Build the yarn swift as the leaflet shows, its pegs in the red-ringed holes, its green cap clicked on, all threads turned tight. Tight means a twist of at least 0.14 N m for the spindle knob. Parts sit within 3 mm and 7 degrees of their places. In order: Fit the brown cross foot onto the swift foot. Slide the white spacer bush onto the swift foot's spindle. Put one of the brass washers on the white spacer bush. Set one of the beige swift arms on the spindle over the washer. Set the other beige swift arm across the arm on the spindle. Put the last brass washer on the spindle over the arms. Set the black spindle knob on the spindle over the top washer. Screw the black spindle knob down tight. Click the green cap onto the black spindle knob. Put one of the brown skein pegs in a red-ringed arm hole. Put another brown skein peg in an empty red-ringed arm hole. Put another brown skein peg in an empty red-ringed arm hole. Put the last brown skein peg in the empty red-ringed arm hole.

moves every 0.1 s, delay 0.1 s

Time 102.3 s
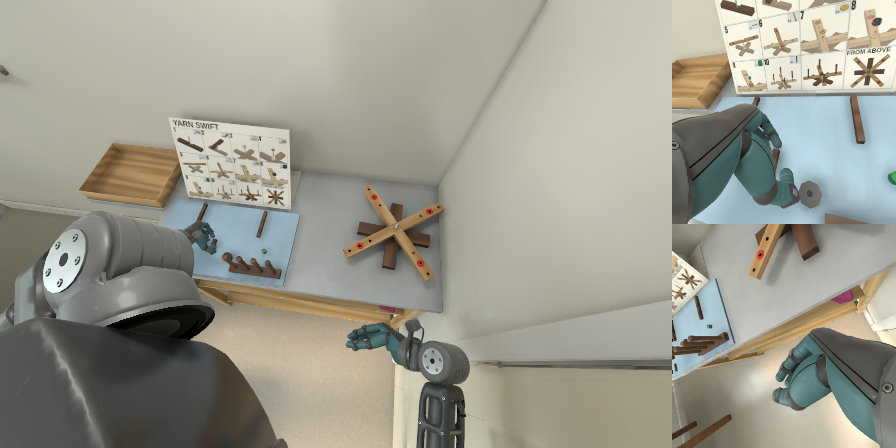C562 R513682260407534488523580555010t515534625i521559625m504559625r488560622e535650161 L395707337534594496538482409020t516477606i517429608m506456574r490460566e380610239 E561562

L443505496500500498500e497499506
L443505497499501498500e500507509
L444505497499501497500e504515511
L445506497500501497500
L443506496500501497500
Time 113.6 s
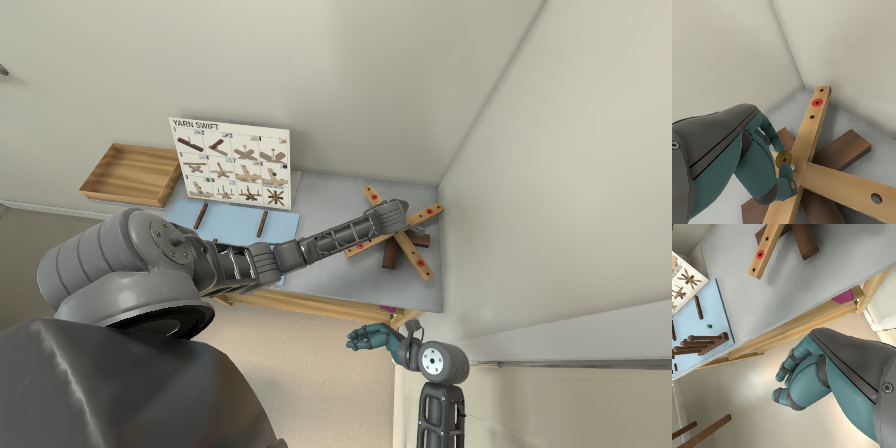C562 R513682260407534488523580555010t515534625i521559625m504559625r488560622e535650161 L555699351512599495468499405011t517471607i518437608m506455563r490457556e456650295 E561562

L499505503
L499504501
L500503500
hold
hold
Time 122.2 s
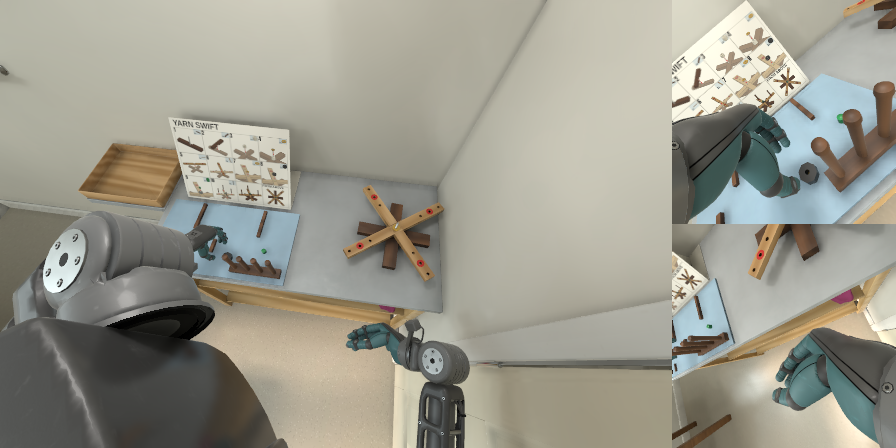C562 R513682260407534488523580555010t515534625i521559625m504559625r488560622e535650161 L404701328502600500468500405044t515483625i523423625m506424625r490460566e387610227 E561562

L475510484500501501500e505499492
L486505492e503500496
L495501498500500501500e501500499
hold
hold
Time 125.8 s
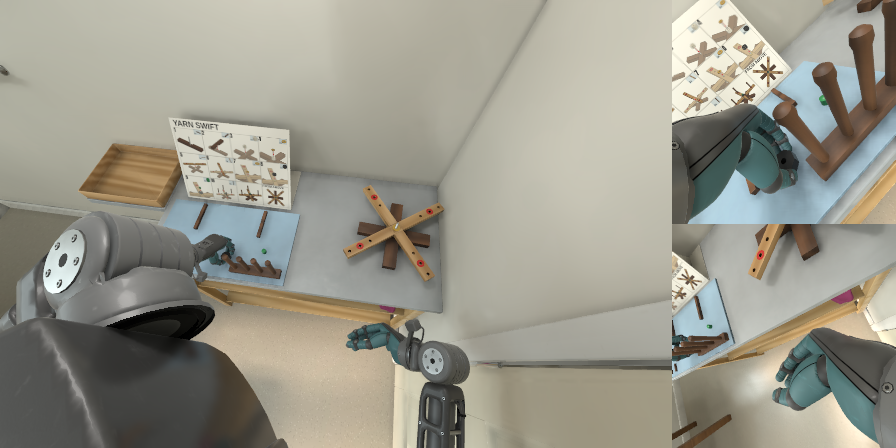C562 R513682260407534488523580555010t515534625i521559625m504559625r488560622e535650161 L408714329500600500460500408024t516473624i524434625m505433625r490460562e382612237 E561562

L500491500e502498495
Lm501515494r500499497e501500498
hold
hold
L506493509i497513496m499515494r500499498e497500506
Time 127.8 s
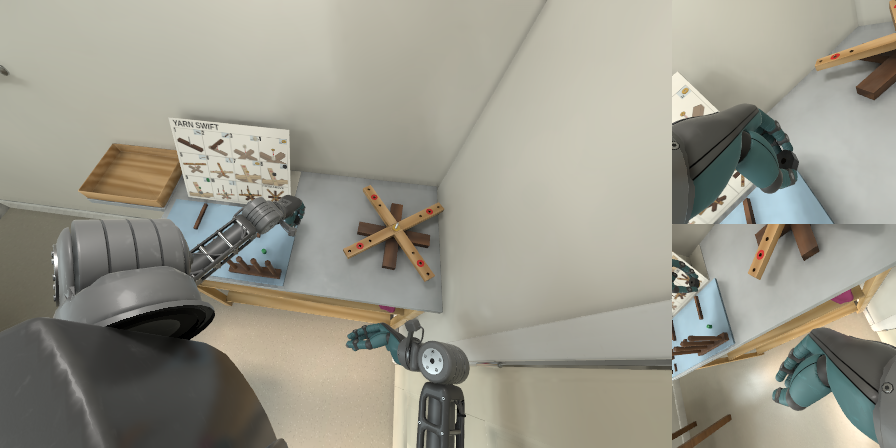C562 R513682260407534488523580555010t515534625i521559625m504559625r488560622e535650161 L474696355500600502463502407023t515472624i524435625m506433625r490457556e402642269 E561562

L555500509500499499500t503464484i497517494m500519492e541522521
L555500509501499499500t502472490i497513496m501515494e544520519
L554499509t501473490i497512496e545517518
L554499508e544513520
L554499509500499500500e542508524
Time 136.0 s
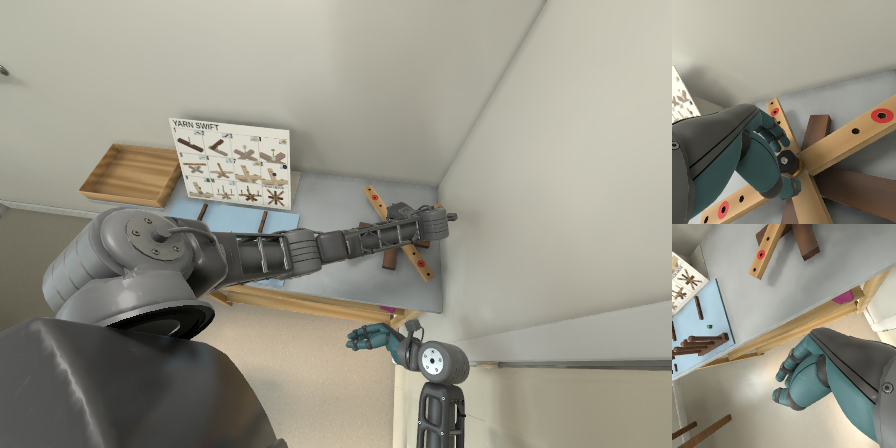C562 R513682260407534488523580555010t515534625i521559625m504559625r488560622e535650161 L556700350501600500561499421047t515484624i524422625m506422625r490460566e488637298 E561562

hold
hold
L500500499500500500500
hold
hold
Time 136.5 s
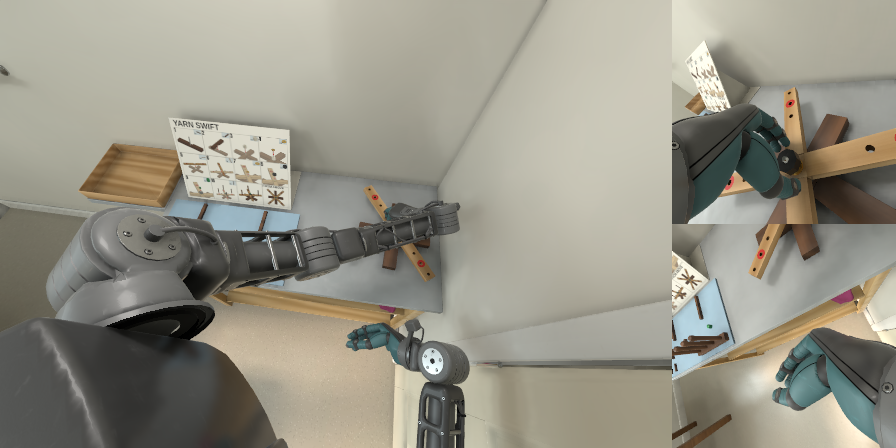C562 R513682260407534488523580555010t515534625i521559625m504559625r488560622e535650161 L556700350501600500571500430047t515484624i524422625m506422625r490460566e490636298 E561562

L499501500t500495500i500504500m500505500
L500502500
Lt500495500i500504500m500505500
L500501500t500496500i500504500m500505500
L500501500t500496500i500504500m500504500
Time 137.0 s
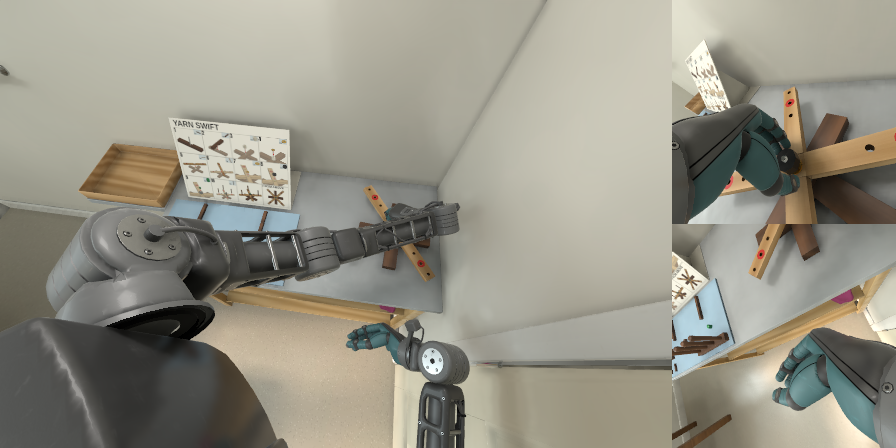C562 R513682260407534488523580555010t515534625i521559625m504559625r488560622e535650161 L556700350500600500571500430036t515479624i524428625m506428625r490460566e490636298 E561562

L500501500500499500500t500496500i500504500m500499500
L500501499t500496500i500504500m500499500
L500502499500500500500t499496500i500499500
Lt499496500
L500501499500502500500t500496500
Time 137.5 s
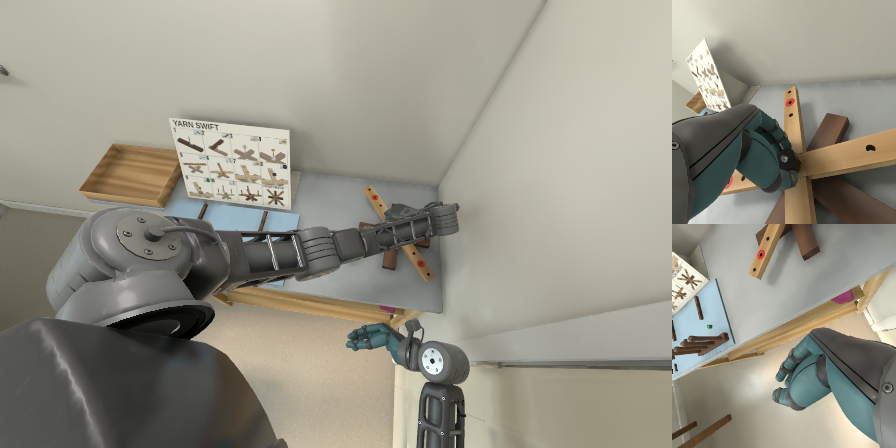C562 R513682260407534488523580555010t515534625i521559625m504559625r488560622e535650161 L556701350500600500571500430030t515474624i524429625m507428625r490460566e491636298 E561562

L500502500500505500500t500496499i500504500m500503500
L500503500500511500500t501486496i499510498m499508498r500500498
L500503500499523500500t502476491i498515496m499513495r500500497e475513506
L500502499499535501500t503474490i498515496m500513495r500500497
L499502499500544501500m500513495r500500497
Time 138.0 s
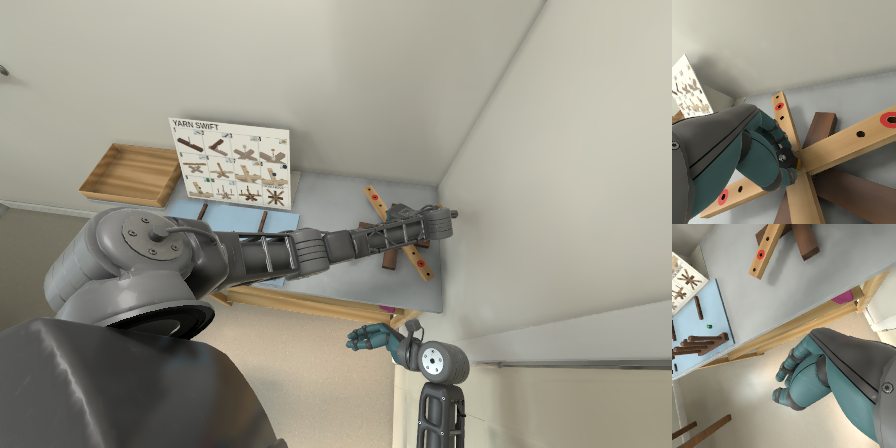C562 R513682260407534488523580555010t515534625i521559625m504559625r488560622e535650161 L556701350500600500546500411025t516470624i523431625m506430625r490460563e481641300 E561562

L499502498500549500500t502475491m500513496r500500497
L499502498499551500500r500500497e446506524
L500502499499552500500r500499497
L500502498499552500500
L500503498499552500500r500499498
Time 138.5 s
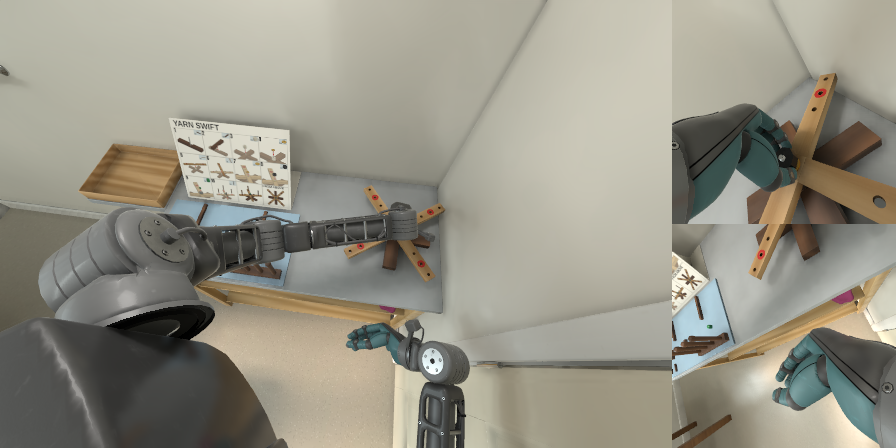C562 R513682260407534488523580555010t515534625i521559625m504559625r488560622e535650161 L556701351499600500458500409024t516470624i524431625m506430625r490459558e455643312 E561562

L500503498499552500500
L499503498499551499500r500499498e479472537
L499503498498546499500
L498503500499540500500
L498503500499537500500
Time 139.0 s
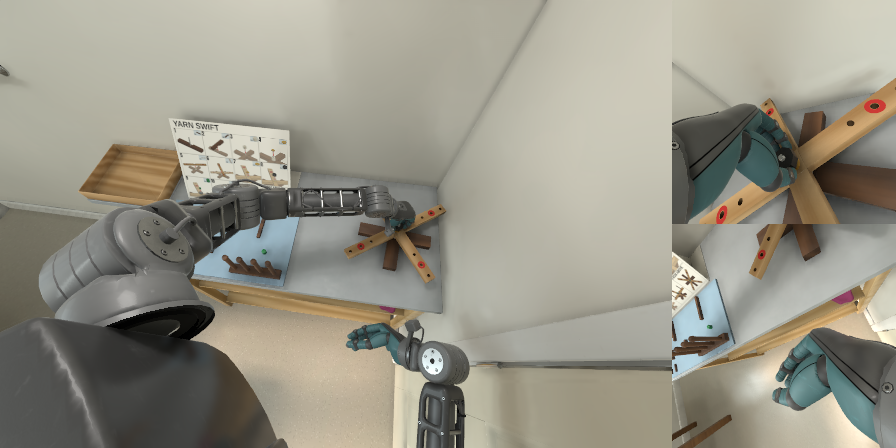C562 R513682260407534488523580555010t515534625i521559625m504559625r488560622e535650161 L556701350500600500404500473024t516470624i524431625m506431625r490457556e446630329 E561562

L498503500499536500500
L498503501499536501500t501475490r500499500
L498503501500536501500
L498503501500539501500
L499503501499541501500
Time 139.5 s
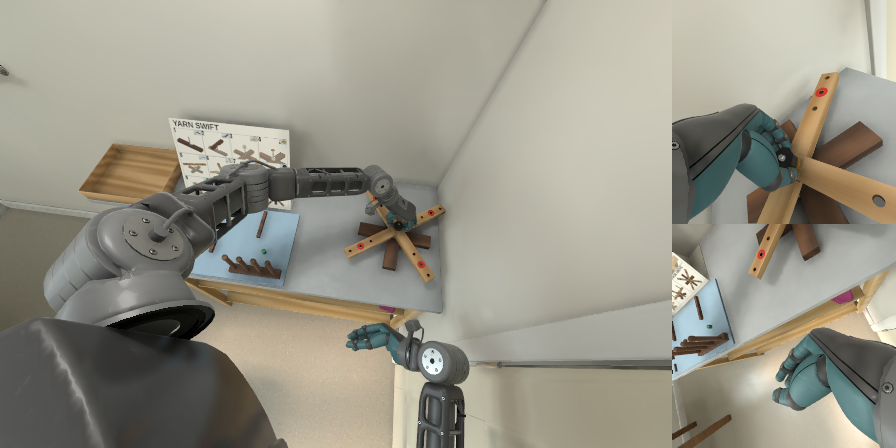C562 R513682260407534488523580555010t515534625i521559625m504559625r488560622e535650161 L556701351500600500408500539024t516470624i524431625m506430625r490457556e456624333 E561562

L499502501499541501500
L498502500500539500500t500475491i498514496
L498502500500526500500
L498501500500511501500
hold
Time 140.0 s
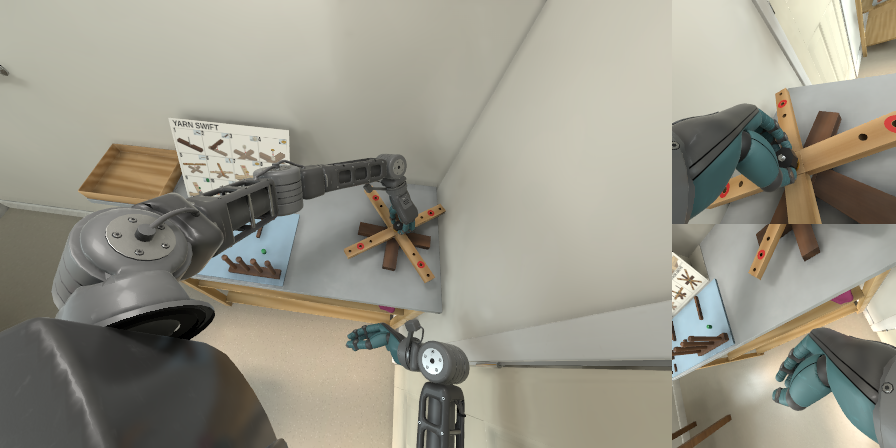C562 R513682260407534488523580555010t515534625i521559625m504559625r488560622e535650161 L556701351501600500440501580024t515470624i524431625m506430625r490457556e473622330 E561562

hold
L500500499t501480493i499511497m500511496
L501498498t500492498i500504499m500504499
Lt500501500i500499500m500499500
L501498499500497500500t500502500i500497500m500497500
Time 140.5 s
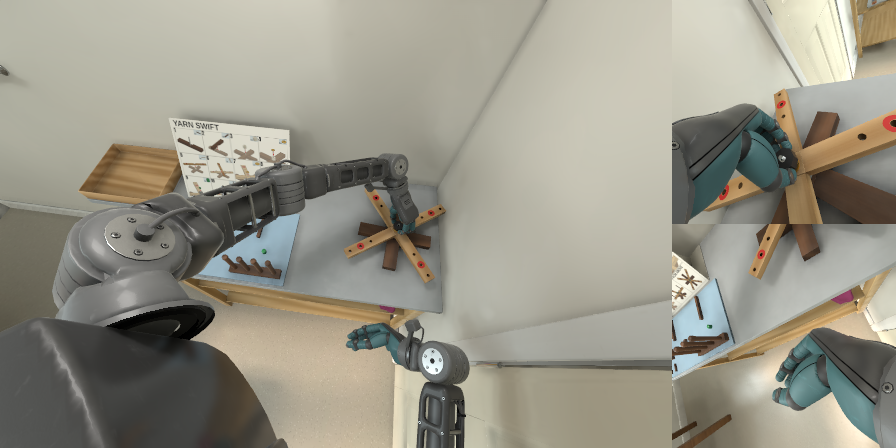C562 R513682260407534488523580555010t515534625i521559625m504559625r488560622e535650161 L556701350500600500441500580027t515472624i524431625m505430625r490457556e473622330 E561562

L501499500500483500500t500504500i500495500m500495500
L500500500500468500500t500509500i500492500m500493500r500502504
L498501499500460500500t500510500i500496500m501498500r500501505e454505509
L499501498500459499500t501506500m501500500r500501505
L501500498500460499500t501501500r500501505e466508499
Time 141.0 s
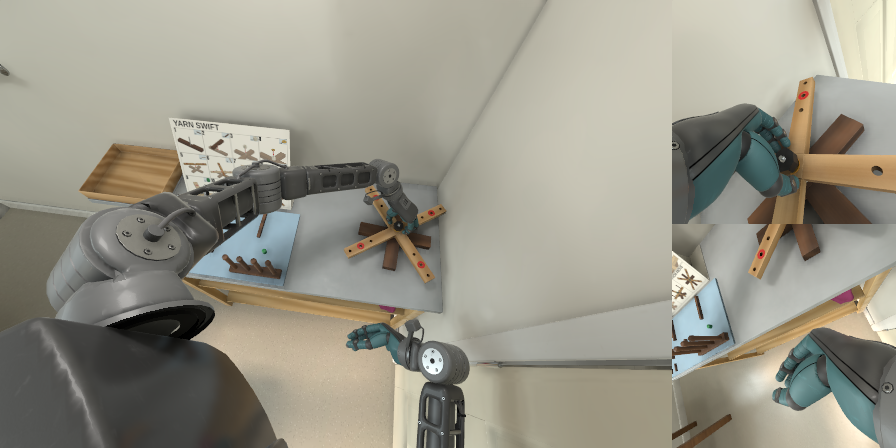C562 R513682260407534488523580555010t515534625i521559625m504559625r488560622e535650161 L556701350499600500408499538044t515483624i524424625m506424625r490458561e456624333 E561562

L502500497500461499500t500499500r500501504e474519487
L502500497500461499500r500501504e480525478
L501500499500461499500r500501502
L500500500500460500500
L501500500500458500500
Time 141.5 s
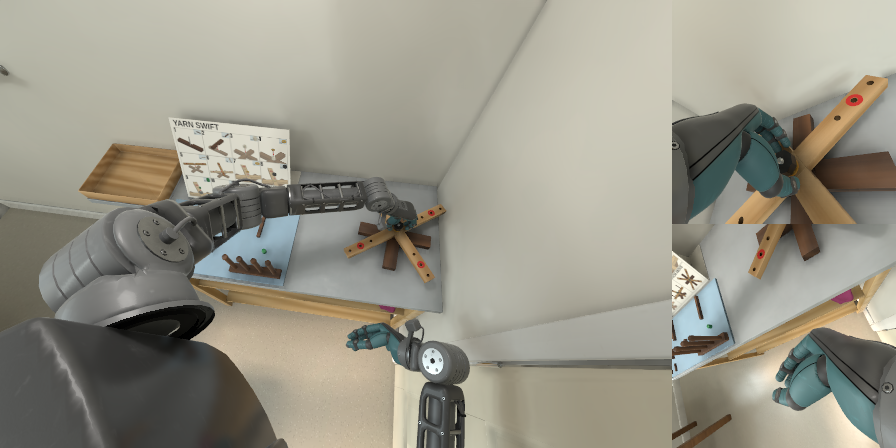C562 R513682260407534488523580555010t515534625i521559625m504559625r488560622e535650161 L556700350500600500403500475042t515482624i524424625m506425625r490460566e447632326 E561562

L502500499500454500500
L501500499501450500500
L501500500501448500500
L501500501501447501500
L501500501500447501500e547506470
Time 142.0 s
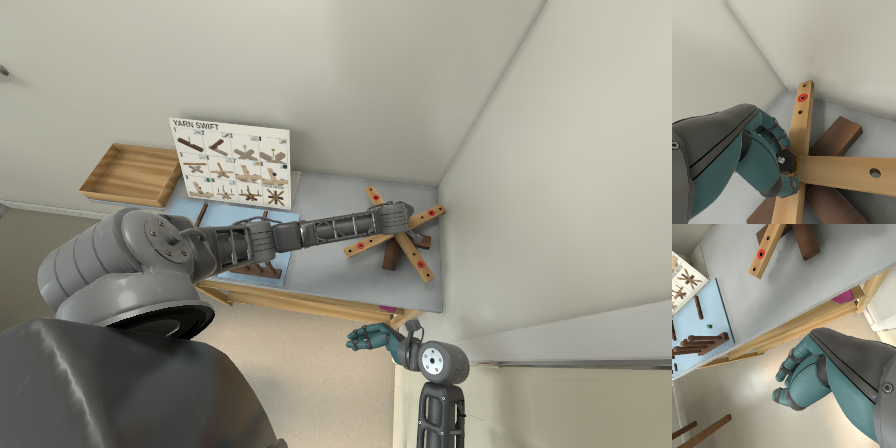C562 R513682260407534488522580555010t515534625i521559625m504559625r488560622e535650161 L556701350501600499457500410042t515482624i524424625m506425625r490460566e454645309 E561562

L501501499500448501500e549495485
L500501499500448501500e550483501
L500499501501449501500e552478502
L500498502501452501500
L500500499500461501500
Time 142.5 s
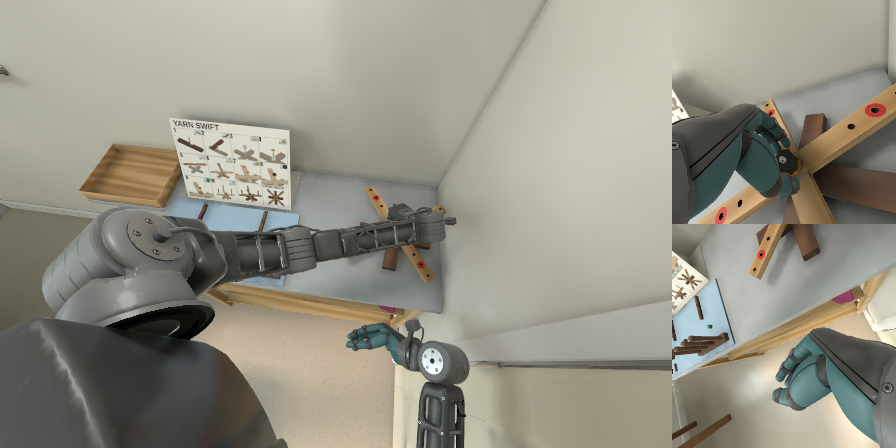C562 R513682260407534488523580555010t515534625i521559625m504559625r488560622e535650161 L556701350501600500548500412042t515482624i524424625m506425625r490460566e478641302 E561562

L500500498499478501500
L499500499500493501500
hold
hold
Lt500495500i500504500m500504500
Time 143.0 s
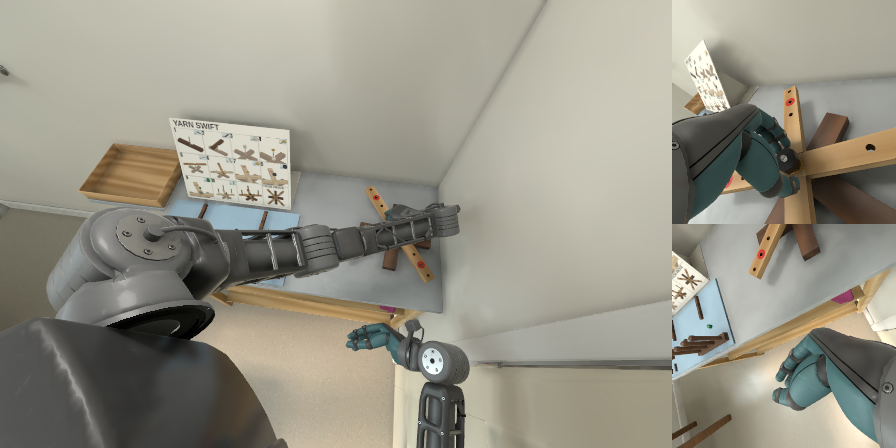C562 R513682260407534488523580555010t515534625i521559625m504559625r488560622e535650161 L556701349500600500570500429042t515482624i524424625m506425625r490460566e490635299 E561562

L500500501
L499500501i500504500m500504500
Lt500496500i500504500m500504500
L499501500i500504500m500504500
L499501500t500497500i500504500m500502500
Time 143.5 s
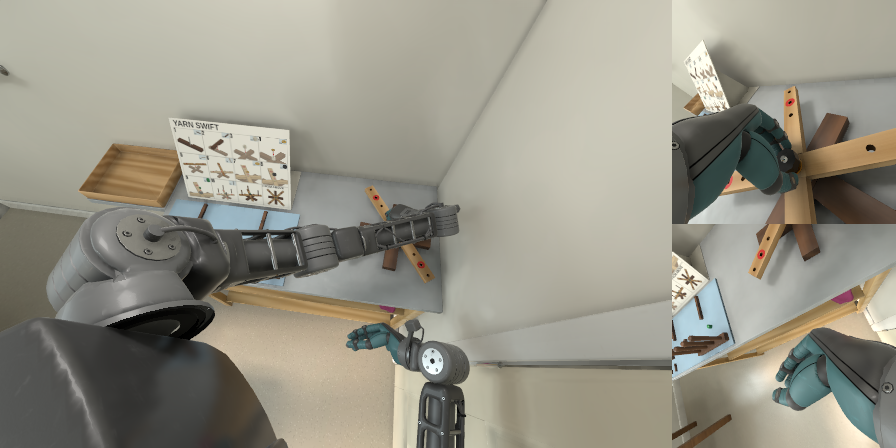C562 R513682260407534488523580555010t515534625i521559625m504559625r488560622e535650161 L556701350500600500570500429030t515475624i524430625m506431625r490460566e490635299 E561562

Lt500496500i500499500m500499500
L500501499500501500500t500496499i499501499m500502499
L500502499500505500500t501486496i499507498m500508497r500500498
L499503500500511500500t502477493i498514497m499513496r500500497
L500503499499523500500t502475491i498515496m499513495r500500497
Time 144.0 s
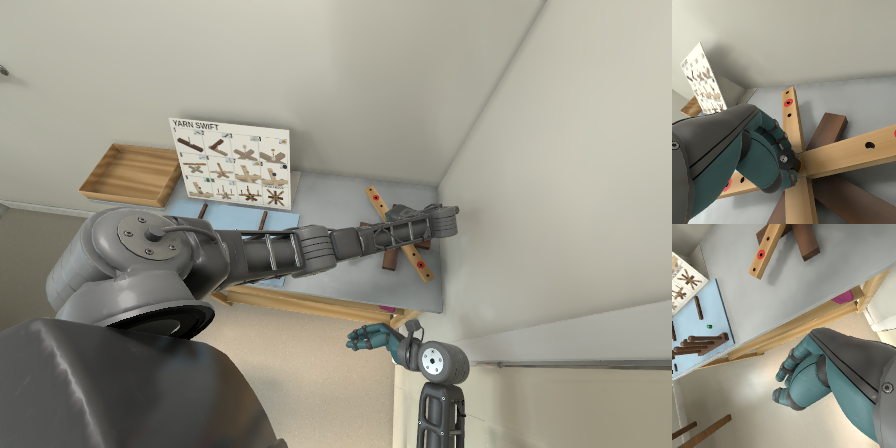C562 R513682260407534488523580555010t515534625i521559625m504559625r488560622e535650161 L556701350500600500565500424026t515473624i524432625m506432624r490460564e487637300 E561562

L500503499499535501500t502474491m500512496r500500497
L499503499500544501500r500500497e452516515
L499503498499549500500m500512496r500500497
L499503498499551500500r500499497
L499503498499552500500
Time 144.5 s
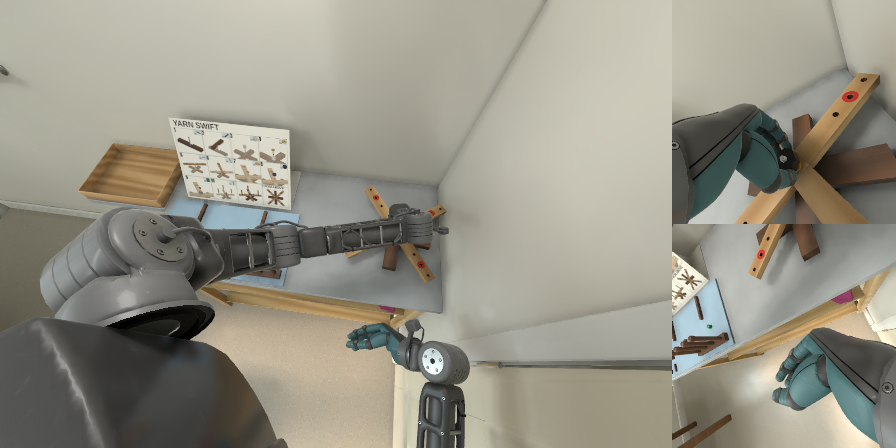C562 R513682260407534488523580555010t515534625i521559625m504559625r488560622e535650161 L556701350500600500502500400025t515472624i524432625m506433624r490460560e469643305 E561562

L499503498499552500500r500499498e457489531
L499504498499552500500
L499504498499551500500r500499498
L498504498499550500500
L498504498499545500500
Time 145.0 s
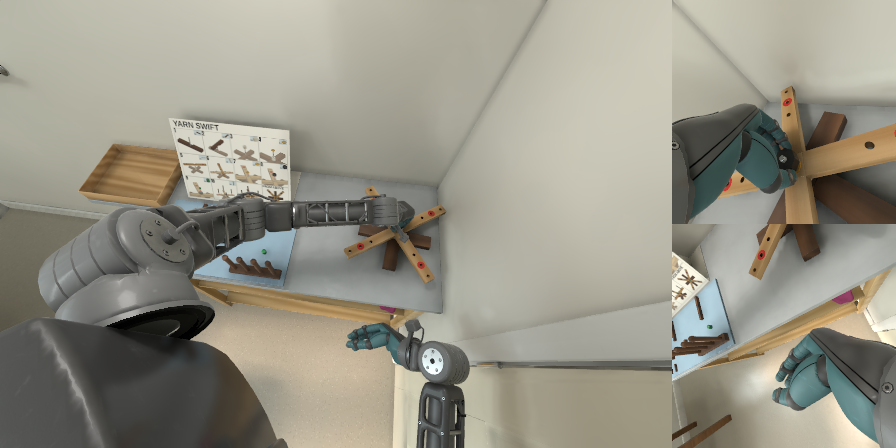C562 R513682260407534488523580555010t515534625i521559625m504559625r488560622e535650161 L556701351500600501421500439025t514472624i524432625m506433624r490458557e449637321 E561562

L498504499499540500500
L497504499499537501500
L497504500499535501500
L497504500499534501500
L497504501499534501500
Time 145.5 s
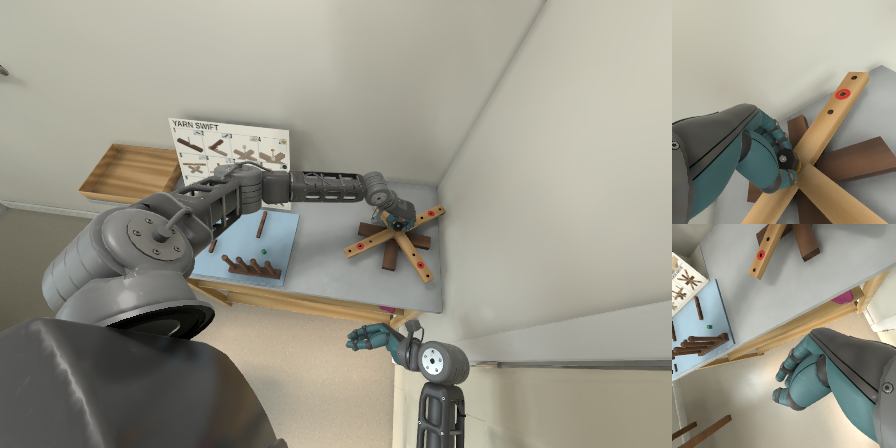C562 R513682260407534488523580555010t515534625i521559625m504559625r488560622e535650161 L556701350500600500400500505025t514472624i524432625m506433624r490458556e449625333 E561562

L498504501500537501500
L498503501500540501500
L498503501500541501500
L498503502499541501500
L498502501500530501500
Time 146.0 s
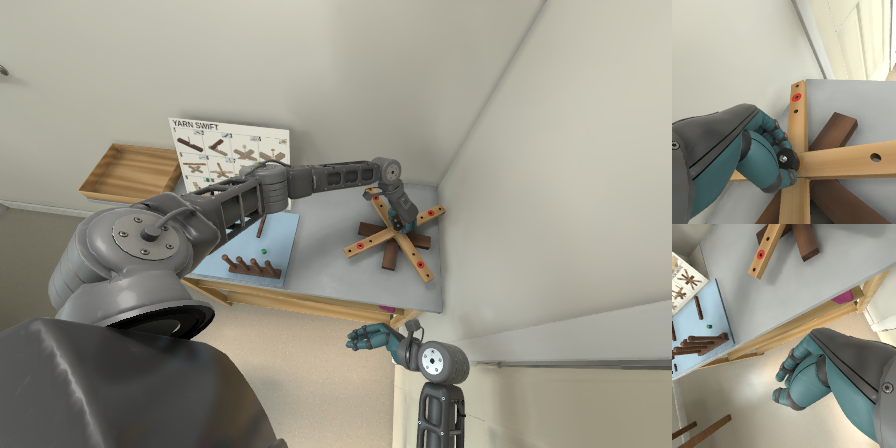C562 R513682260407534488523580555010t515534625i521559625m504559625r488560622e535650161 L557701350501600499432501573025t515472624i524432625m506433624r490458556e469622331 E561562

hold
L497502501500503501500
hold
hold
L499501499t502477493i498513497m500511497r500499500
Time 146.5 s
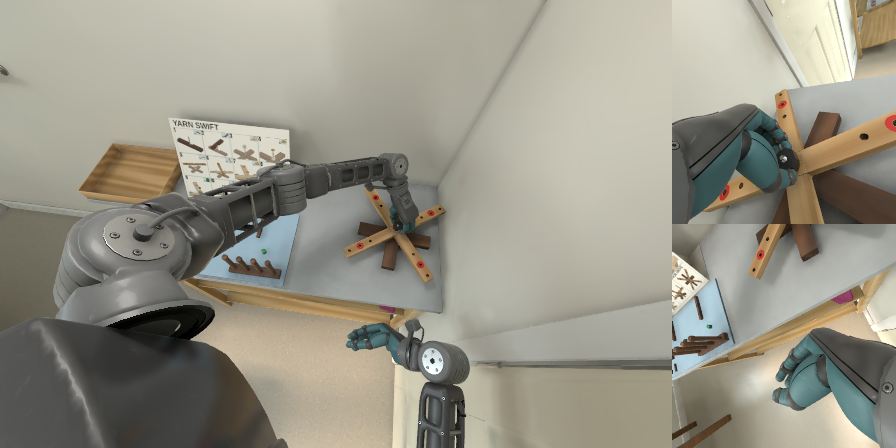C562 R513682260407534488523580555010t515534625i521559625m504559625r488560622e535650161 L556701350501600499441501581025t515472624i524432625m506433625r490458556e474621330 E561562

L500499498t501490498i499506499m500505499
Lt500501500i500499500m500499500r500501500
L500500499501497500500t500502500i500497500m500497500r500501500
L500500499501482500500t500503500i500495500m500495500e474503508
L499501499500466500500t501507500i500493500m500493500r500501503
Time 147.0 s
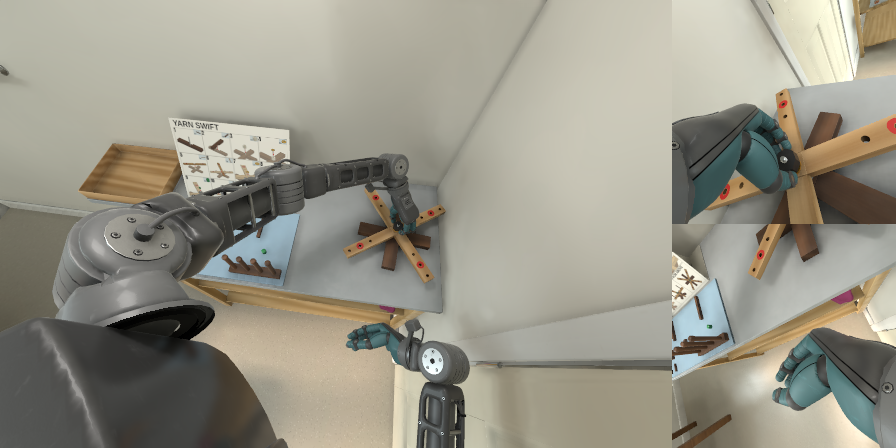C562 R513682260407534488523580555010t515534625i521559625m504559625r488560622e535650161 L557700350500600500433500574032t514476624i523429625m505430625r490458556e469622331 E561562

L498501499500460500500t501508500i500497500m501495500r500501505
L500500499500459499500t500505500i500499500r500501507
L501499498500461499500t500501500r500501506
L500500498500464499500e476502501
L500500498500466499500r500500502
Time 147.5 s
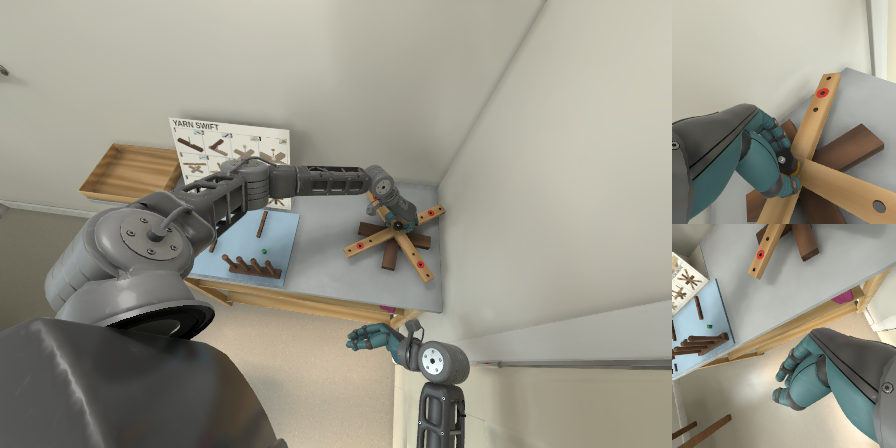C562 R513682260407534488522580555010t515534625i521559625m504559625r488560622e535650161 L556701350499600500401499512042t515482624i524425625m506425625r490460564e451623334 E561562

L501500498499466499500i500499500
L501500499500465499500r500500501
L501500499500463500500
L501500499500460500500
L501500501501454500500
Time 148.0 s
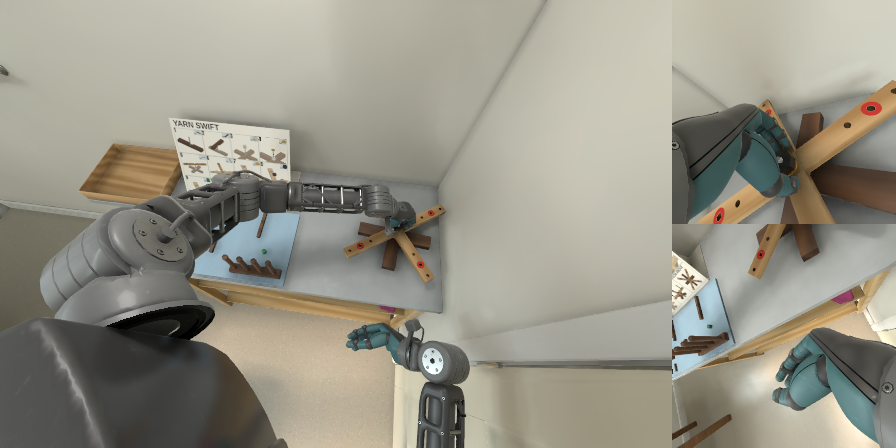C562 R513682260407534488522580555010t515534625i521559625m504559625r488560622e535650161 L556701349500600499414499448042t515482624i524424625m506425625r490460566e447631327 E561562

L501500501501448500500
L501500500501445500500
L501500500501444500500e543517466
L501499501501444501500
L501499501501445501500
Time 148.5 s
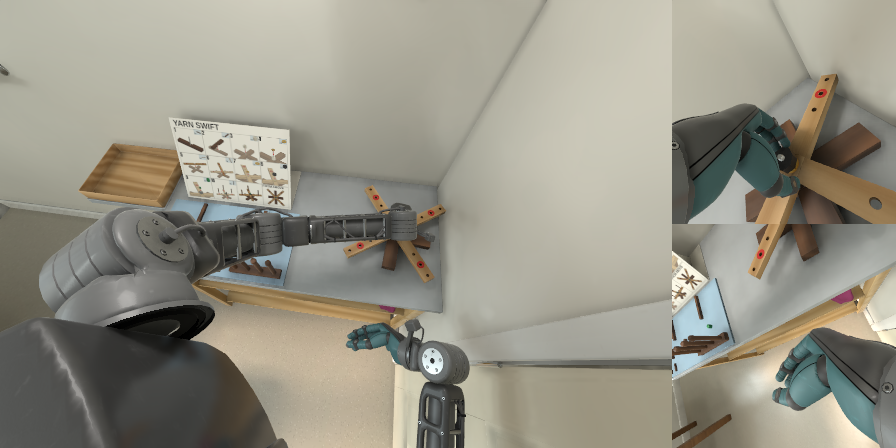C562 R513682260407534488522580555010t515534625i521559625m504559625r488560622e535650161 L556701350501600499486499401042t515482624i524424625m506425625r490460566e459641313 E561562

L501500500501448501500
L500500499500455501500
L500500499500473501500
L500500499
hold
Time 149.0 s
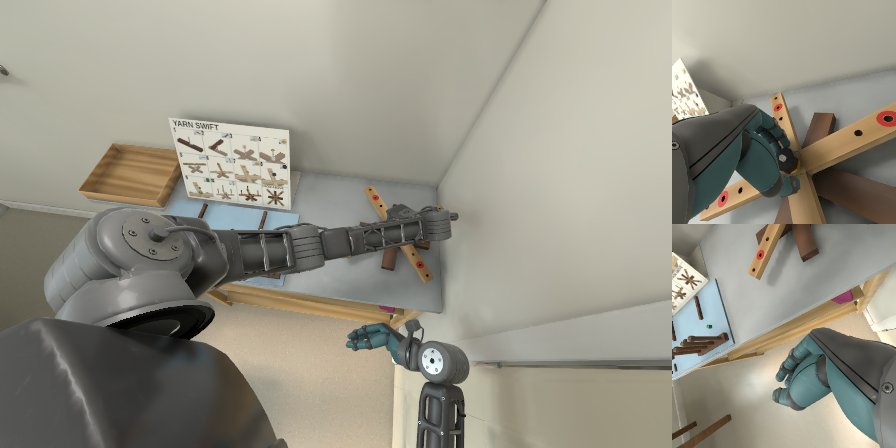C562 R513682260407534488523580555010t515534625i521559625m504559625r488560622e535650161 L556701350501600500555500416042t515482624i524424625m506425625r490460566e483639302 E561562

hold
hold
hold
L499500500500499500500t500495500i500504500m500505500
hold
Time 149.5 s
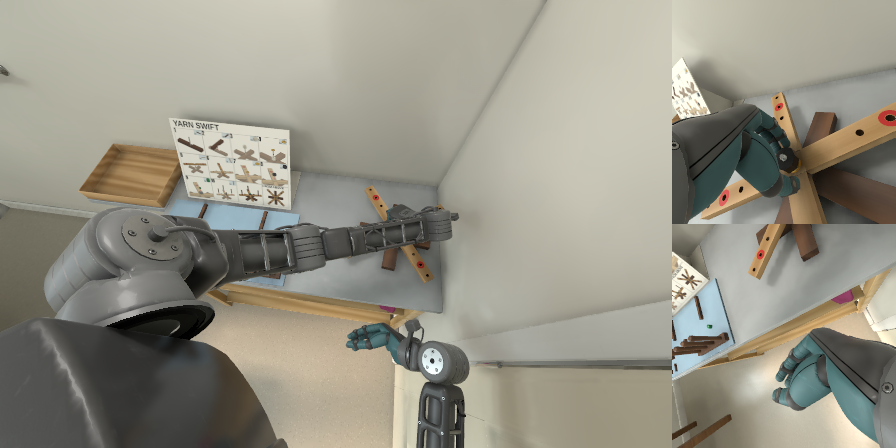C562 R513682260407534488523580555010t515534625i521559625m504559625r488560622e535650161 L556701349500600500555500417040t515481624i524425625m506426625r490460566e483639302 E561562

Lt500495500i500504500m500505500
Lt500496500i500504500m500499500
L500500500t500496500i500504500m500499500
Lt500496500i500499500
Lt500496500
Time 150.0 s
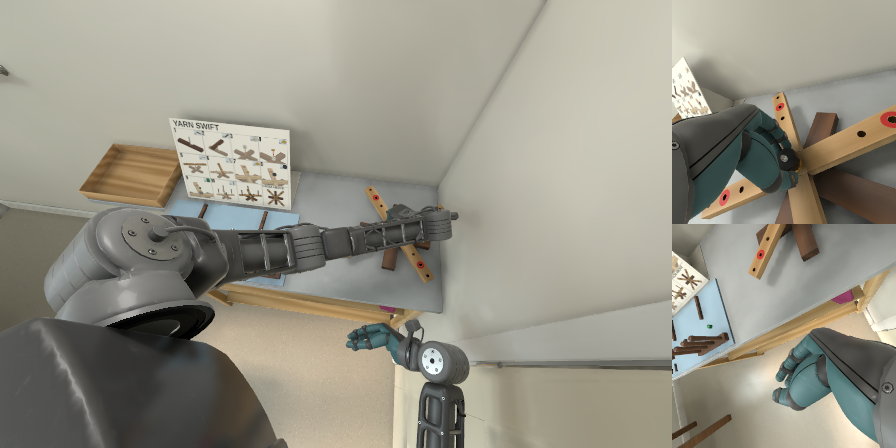C562 R513682260407534488523580555010t515534625i521559625m504559625r488560622e535650161 L556701350500600500556500417031t515474624i524429625m506428625r490460566e483639302 E561562

L501500500500501500500t500496500
L500501500500505500500t500496499i500503500m500502500
L500503500500512500500t501486496i499509499m500508498r500500498e487504507
L499503500500525501500t502477492i499514497m499513496r500500497
L499502500499537501500t502475490i498514496m499514495r500500497
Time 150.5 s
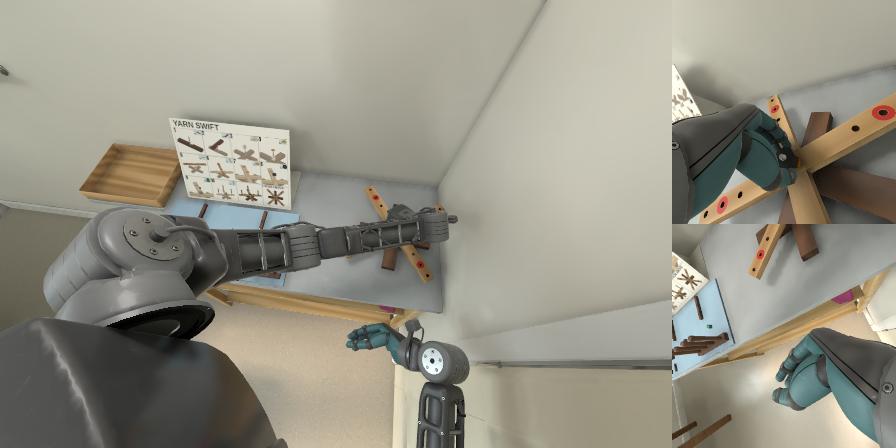C562 R513682260407534488523580555010t515534625i521559625m504559625r488560622e535650161 L556701350500600500539500408025t516470624i524430625m506430625r490460564e478640304 E561562

L499502500499546500500t502474490i498514496m500514495r500500497
L499502500499552500500r500500497
L499502499499554500500i499513497r500500497e450493531
L499502499499554500500r500500497
L499502499499555500500
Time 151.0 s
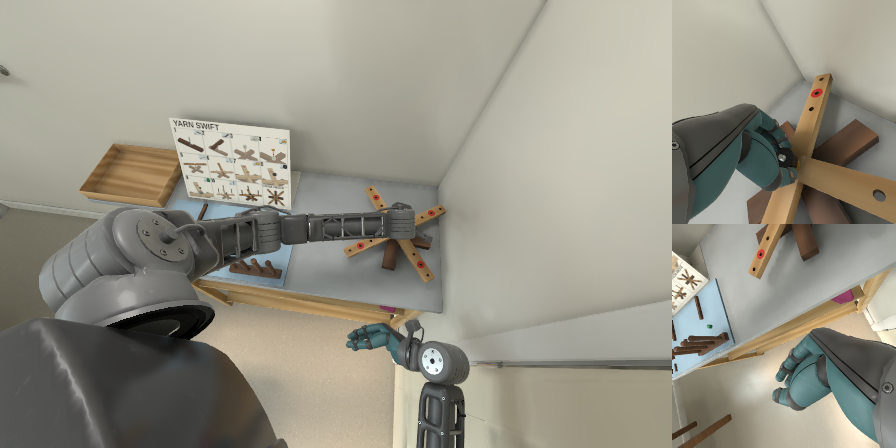C562 R513682260407534488523580555010t515534625i521559625m504559625r488560622e535650161 L556701350499600500459500409024t516470624i524431625m506430625r490460560e458641314 E561562

L499503499499554499500r500499498
L499503499499548499500
L499503499499541500500
L499503499499537500500r500499499
L499503500499535500500
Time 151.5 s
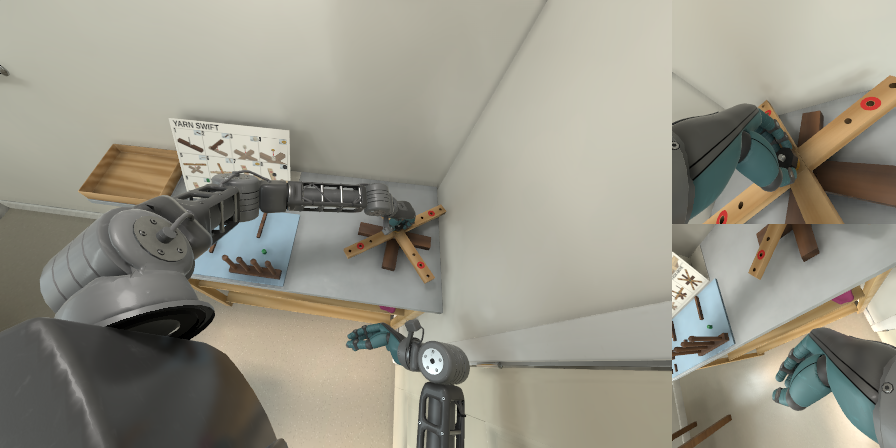C562 R513682260407534488523580555010t515534625i521559625m504559625r488560622e535650161 L556701350499600500402500478024t515470624i524431625m506430625r490459557e447626332 E561562

L499503500499533500500e513482513
L499503501499533501500r500499499
L499503501500535501500
L499503500500537500500
L499502500499539500500
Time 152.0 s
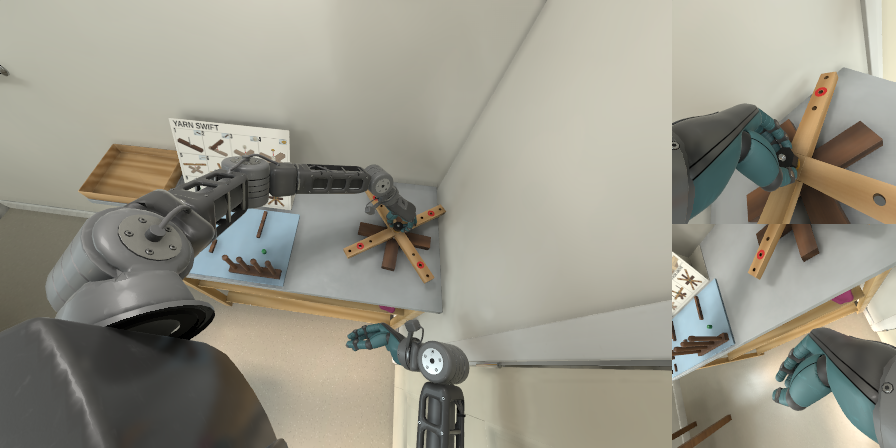C562 R513682260407534488523580555010t515534625i521559625m504559625r488560622e535650161 L556701351500600501408500540024t516470624i524431625m506430625r490457556e456622335 E561562

L499502501499541501500
L499502501500540501500
L499502500500526501500
L499501500500510501500
hold
